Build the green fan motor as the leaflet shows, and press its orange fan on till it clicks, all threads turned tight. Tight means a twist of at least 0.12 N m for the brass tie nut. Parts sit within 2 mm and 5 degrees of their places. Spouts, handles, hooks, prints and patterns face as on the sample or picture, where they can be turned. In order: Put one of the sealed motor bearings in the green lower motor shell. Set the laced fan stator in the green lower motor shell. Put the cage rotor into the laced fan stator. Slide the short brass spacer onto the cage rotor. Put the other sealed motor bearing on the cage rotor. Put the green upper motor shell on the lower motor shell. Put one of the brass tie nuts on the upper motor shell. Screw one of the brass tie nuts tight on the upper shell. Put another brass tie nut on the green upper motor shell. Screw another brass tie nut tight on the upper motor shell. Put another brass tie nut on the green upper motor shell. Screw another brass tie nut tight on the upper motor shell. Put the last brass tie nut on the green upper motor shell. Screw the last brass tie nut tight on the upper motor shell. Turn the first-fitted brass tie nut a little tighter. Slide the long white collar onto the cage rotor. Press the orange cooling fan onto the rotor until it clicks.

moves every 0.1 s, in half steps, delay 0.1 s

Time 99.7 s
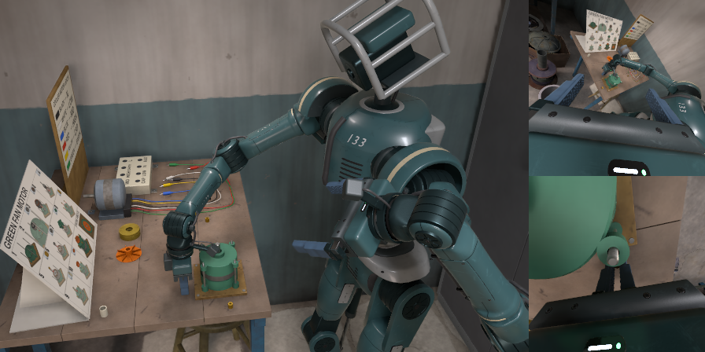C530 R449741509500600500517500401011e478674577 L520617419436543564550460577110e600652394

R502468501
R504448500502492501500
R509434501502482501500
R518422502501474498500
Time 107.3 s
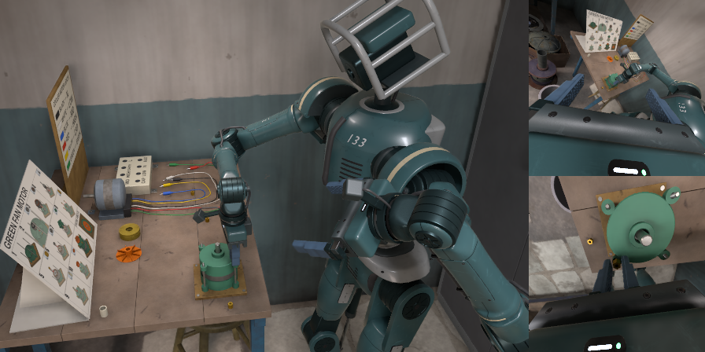C530 R483718512501600500467501594018e476669586 L520617419436543564550460577110e600652394

R500500500499392502500
R500500500500390500500
R500498500500390500500
R500500500500390500500
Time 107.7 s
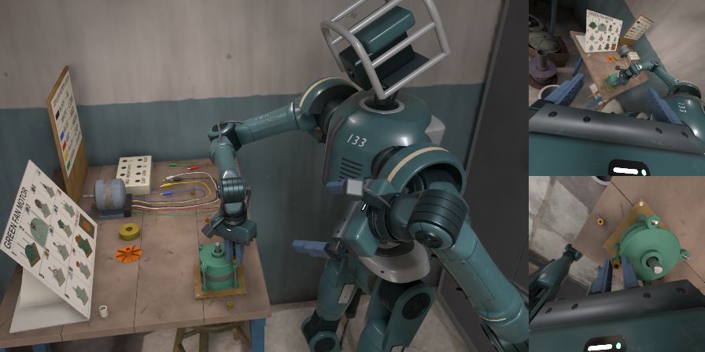C530 R483718512501600500408501539018e474664586 L520617419436543564550460577110e600652394

R500500500499390502500
R500500500499392502500
R500500500500392500500
R498500499502392501500
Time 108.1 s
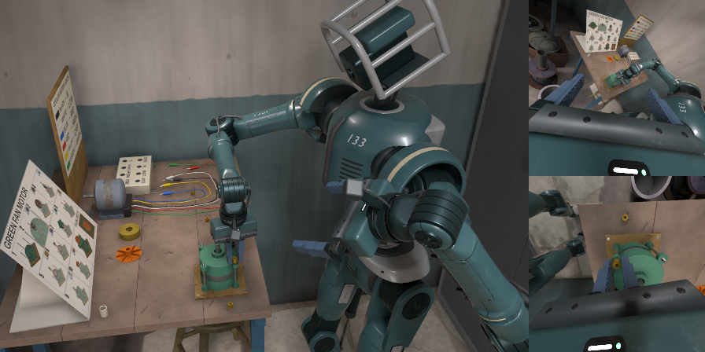C530 R483718512501600499409500458018e473659586 L520617419436543564550460577110e600652394

R501500498502390501500
R501498498500390500500
R500500500500390500500
R499500502500390500500
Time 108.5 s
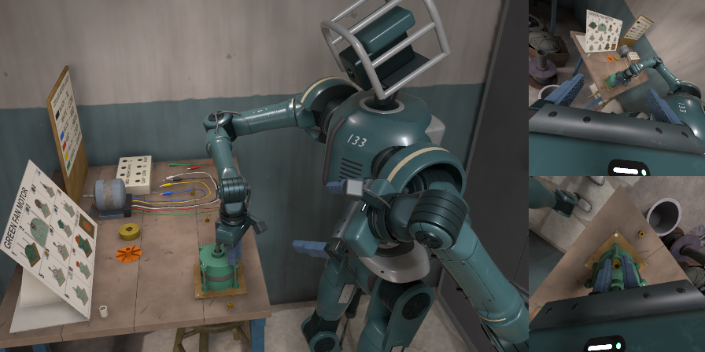C530 R483717512501600500471500404018e471655585 L520617419436543564550460577110e600652394

R500500500500392500500
R500500500499392502500
R500500500499390502500
R500498500502390501500
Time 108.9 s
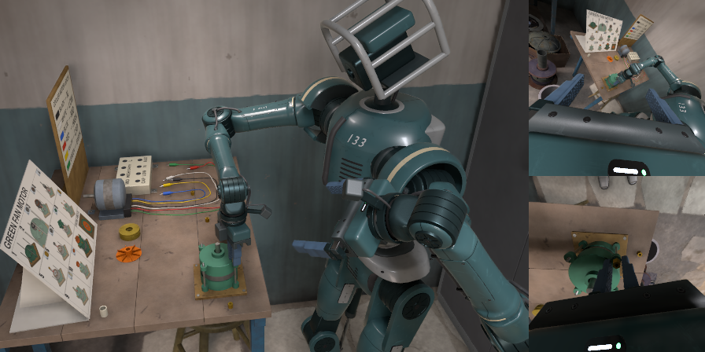C530 R483718512501600499551499414018e470652585 L520617419436543564550460577110e600652394

R500500500502398501500
R500500500500438500500
R500500500500478500500
hold
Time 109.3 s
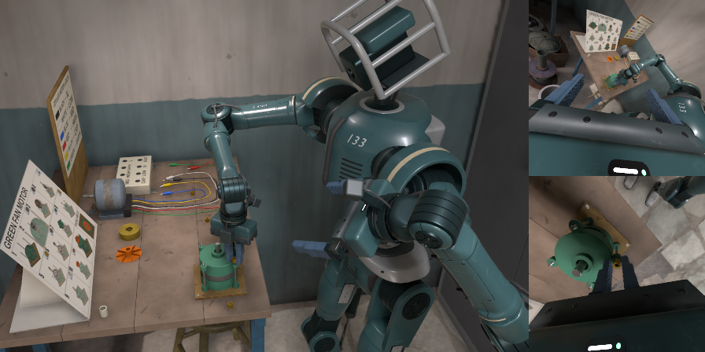C530 R483717512501600500591499457018e470649584 L520617419436543564550460577110e600652394

hold
R500500500500526500489
R500500500500554500500
R500500500500578500500
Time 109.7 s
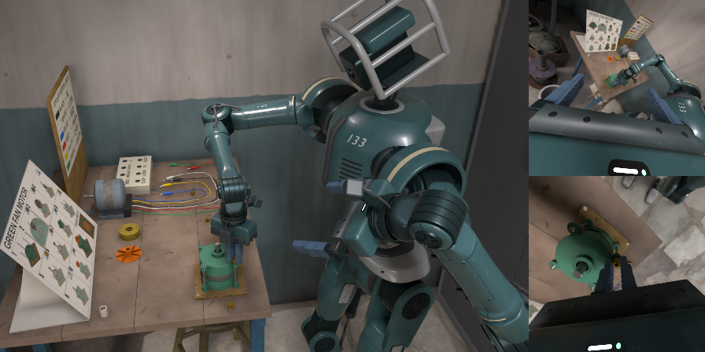C530 R483717512501600500584499446012e470649584 L520617419436543564550460577110e600652394

R500500500498598499500
R500500500499606497500
R500500500499608497500
R500500500498608499504
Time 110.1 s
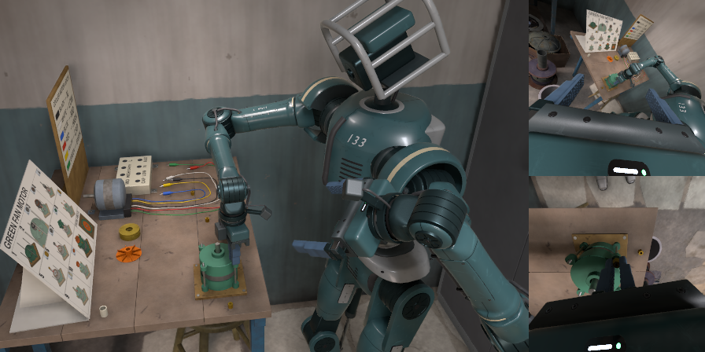C530 R483717512501600500526500403011e470652585 L520617419436543564550460577110e600652394

R501500498500608500500e502508501
R501500498498608499500
R501500498498608499500
R501500498498608499500
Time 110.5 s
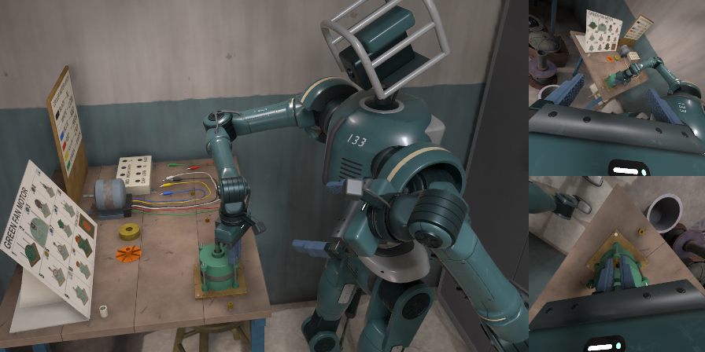C530 R483717512501600500447500415011e471655585 L519617419436543564550460577110e600652394

R501500498498602499500
R501500498498578499500
R499500497498550499500
R499500497500538500500
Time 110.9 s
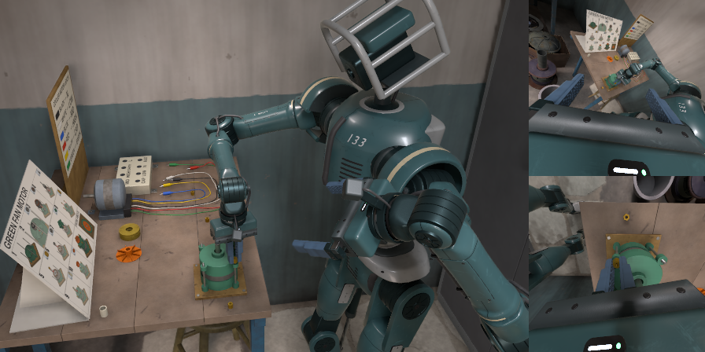C530 R483717512501600500406501466011e472659586 L520617419436543564550460577110e600652394

R499500497500536500500
R499500497498536499500
R499500497498540499500
R499500497500566500500
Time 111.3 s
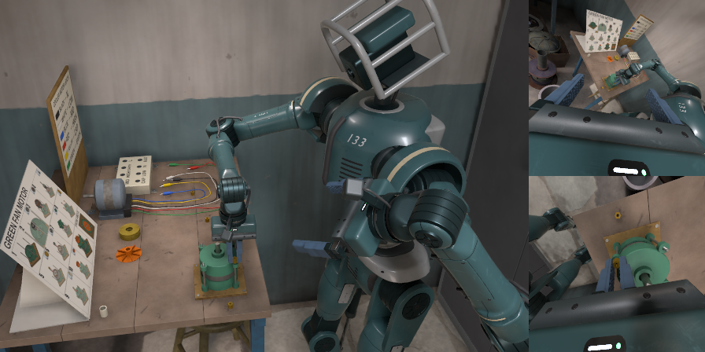C530 R483717512501600500400501494011e473660586 L520617419436543564550460577110e600652394

R499500497500594500500
R499500497498604499500
R498500499498606499500
R498500499500608500500
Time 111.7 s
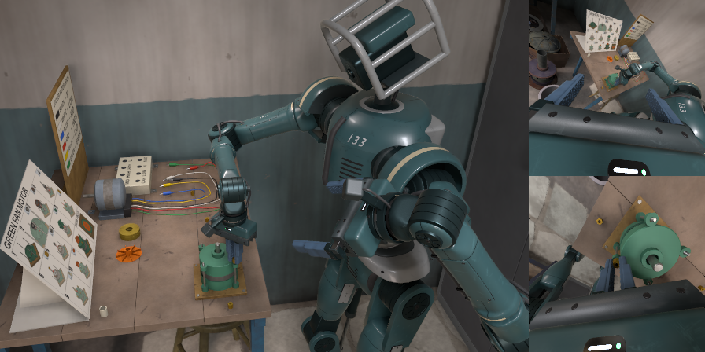C530 R483718512501600500420501560011e474664586 L520617419436543564550460577110e600652394

R498500499500608500500
R498500499500608500500
R498500499500608500500
R497500501500610500500
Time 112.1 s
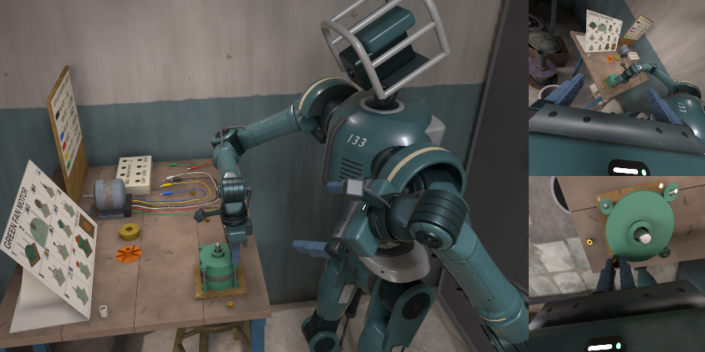C530 R483718512501600500490500599011e476669586 L520617419436543564550460577110e600652394

R497500501500610500500
R497500501498608499500
R497500501498600499500
R497500501500562500500
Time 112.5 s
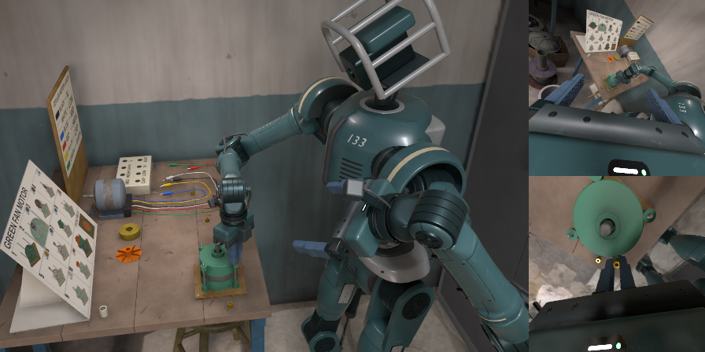C530 R483718512501600499566500575011e480675585 L520617419436543564550460577110e600652394

R497500501500522500500
hold
hold
R499500502500474500510
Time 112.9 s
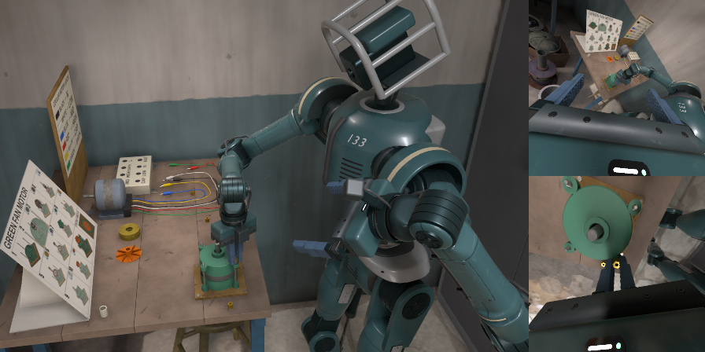C530 R483718512501600499579500562011e481677585 L520617419436543564550460577110e600652394

R499500502500446500507
R499500502500420500500
R500500500502400501500
R500500500501392503500
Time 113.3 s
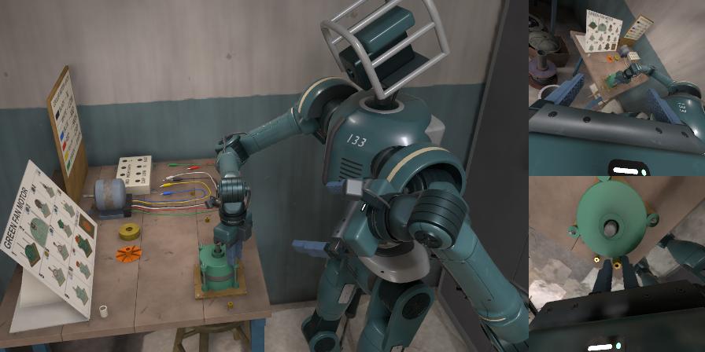C530 R483718512501600500542500591018e479675586 L519617419436543564550460577110e600652394

R500500500500390500500
R500500500500390500500
R500500500500392500500
R500500500500392500500
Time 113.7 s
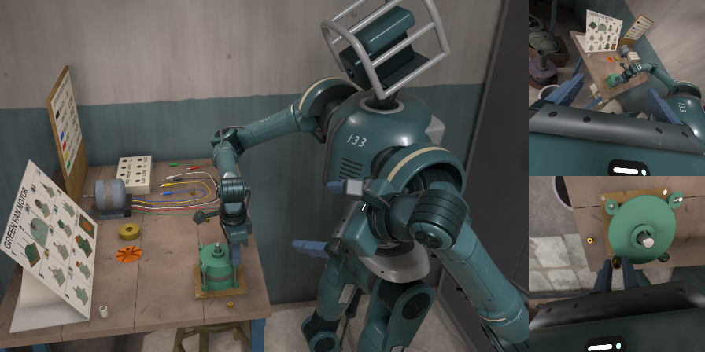C530 R483718512501600500461500592018e476669586 L520617419436543564550460577110e600652394

R500500500500390500500
R500500500499390502500
R500500500499392502500
R500500500500392500500
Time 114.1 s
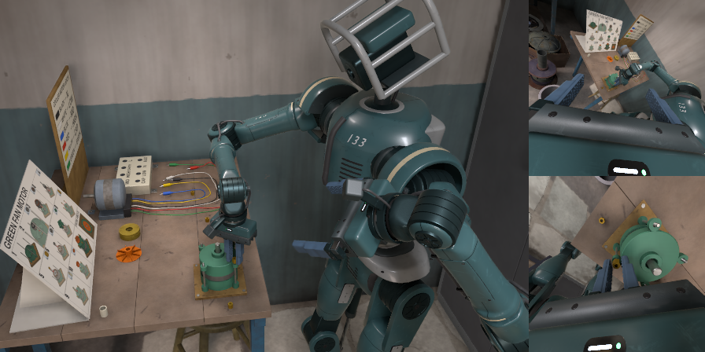C530 R483718512501600500406501533018e474664586 L520617419436543564550460577110e600652394

R500500500500390500500
R501500498500390500500
R500500500502390501500
R500500500499392502500
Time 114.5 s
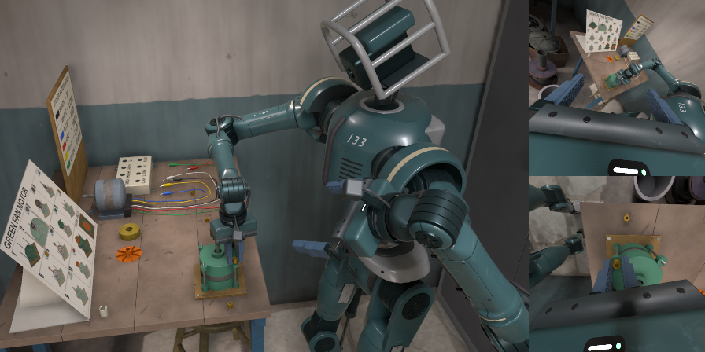C530 R483718512501600500412501452018e472659586 L520617419436543564550460577110e600652394

R500500500500392500500
R500500500500390500500
R501498498500390500500
R500500500500392500500
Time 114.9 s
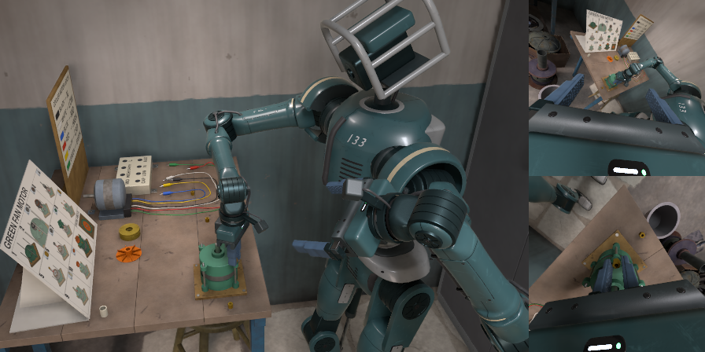C530 R483718512501600500477500403018e471655585 L520617419436543564550460577110e600652394

R500500500499392502500
R500500500501390503500
R500498500502390501500
R500500500500392500500
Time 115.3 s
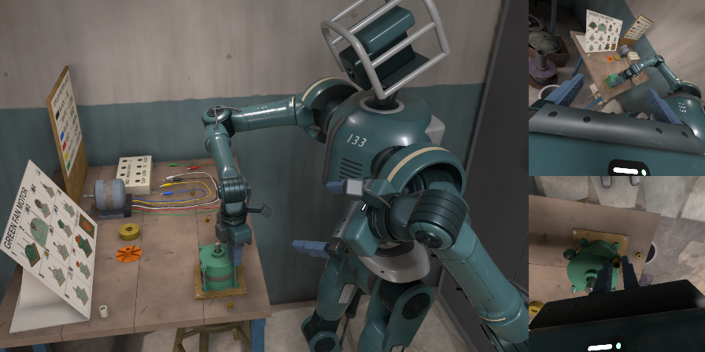C530 R483718512500600500557499418018e470651585 L520617419436543564550460577110e600652394

R500500500500398500500
R500500500500436500500
R500500500500478500500
hold
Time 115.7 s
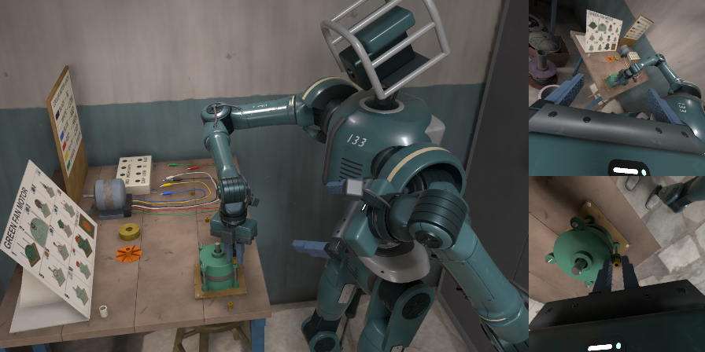C530 R483718512501600499593499463018e470649584 L520617419436543564550460577110e600652394

hold
R500500500500526500489
R500500500500554500500
R500500500500578500500
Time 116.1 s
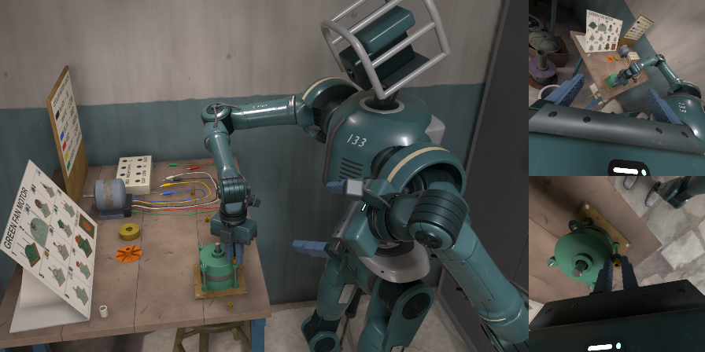C530 R483718512501600500587499451013e470649584 L520617419436543564550460577110e600652394

R500500500500598500500
R500500500498608499500e503510499
R500500500499610497500
R500500500499608497504
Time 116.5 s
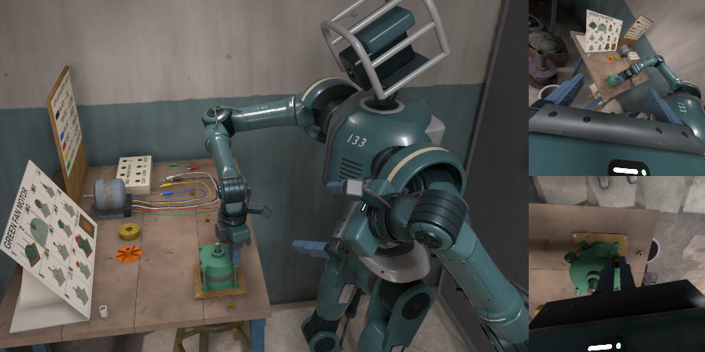C530 R483718512500600500531500405011e470651585 L520617419436543564550460577110e600652394

R500500500498604499500
R500500500498580499500
R500500500500552500500
R500500500500538500500
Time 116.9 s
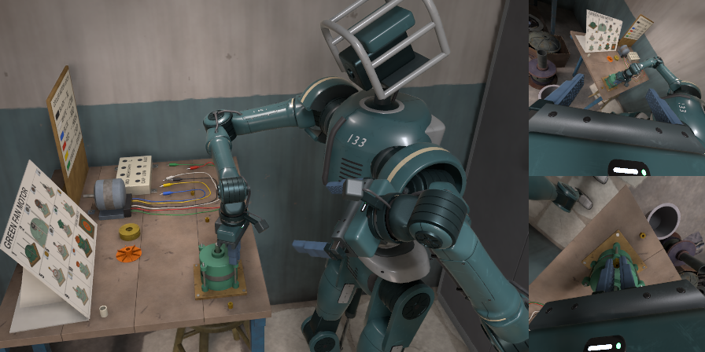C530 R483718512501600500465500406011e471655585 L520617419436543564550460577110e600652394

R501500498500536500500
R500500500500536500500
R500500500498540499500
R500500500498566499500
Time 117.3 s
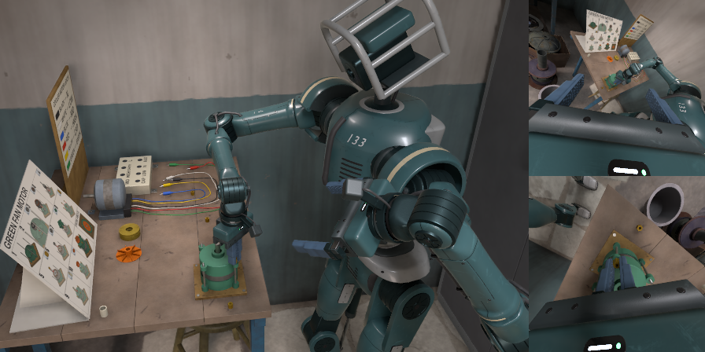C530 R483718512501600500440501420011e471656585 L520617419436543564550460577110e600652394

R501500498498594499500
R499500497500606500500
R499500497500608500500
R498500499498610499500
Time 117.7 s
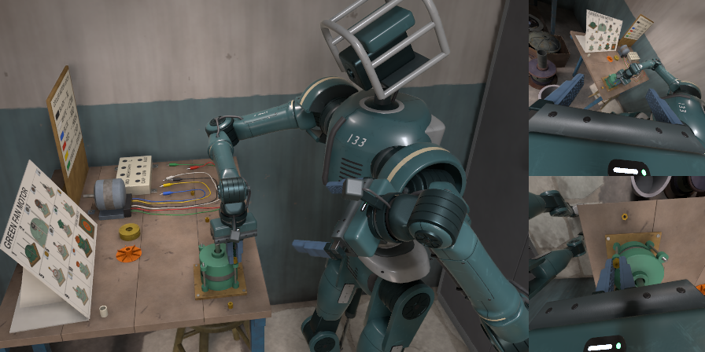C530 R483718512501600500402501479011e472659586 L520617419436543564550460577110e600652394

R498500499498610499500
R498500499500610500500
R498500499500610500500
R498500499500610500500
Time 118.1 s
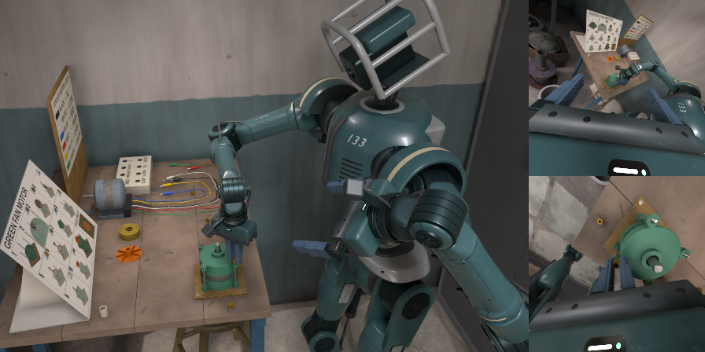C530 R483718512501600500419501558011e474664586 L520617419436543564550460577110e600652394

R498500499500608500500
R498500499498608499500
R498500499498610499500e509518501
R498500499500610500500
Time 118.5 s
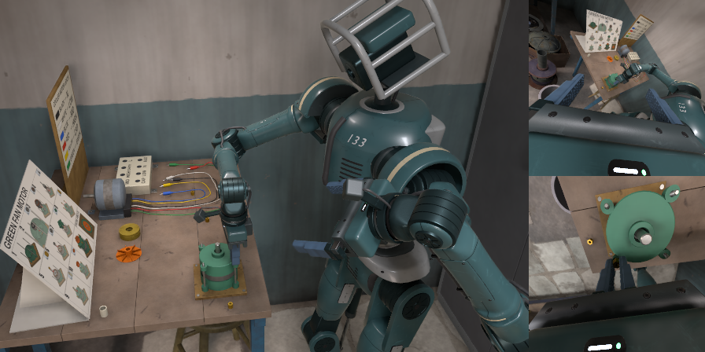C530 R483718512501600500489500599011e477670586 L520617419436543564550460577110e600652394

R498500499501610498500
R497500501499610497500
R497500501498602499500
R497500501500562500500
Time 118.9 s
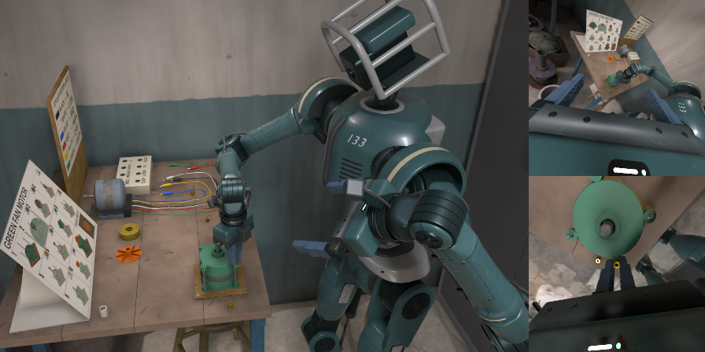C530 R483718512501600500566500575011e479675585 L520617419436543564550460577110e600652394

R499500502500522500500
hold
hold
R499500502500474500510
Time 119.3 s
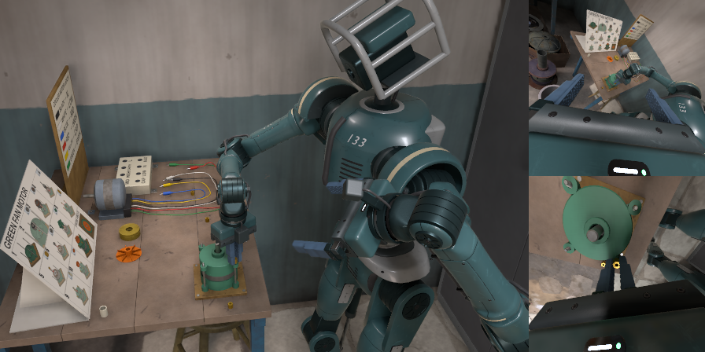C530 R483718512501600499579500562011e480677585 L520617419436543564550460577110e600652394

R497500501502446501507
R500500500502420501500
R501500498500402500500
R500500500500392500500
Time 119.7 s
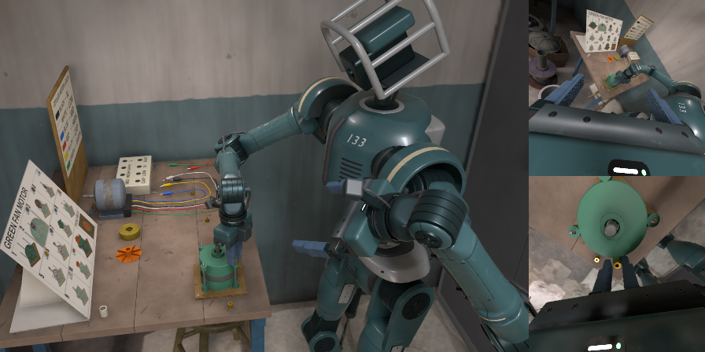C530 R483718512501600500542499591018e479674585 L519617419436543564550460577110e600652394

R500500500499390502500
R500500500499390502500
R500500500500392500500
R500500500500392500500
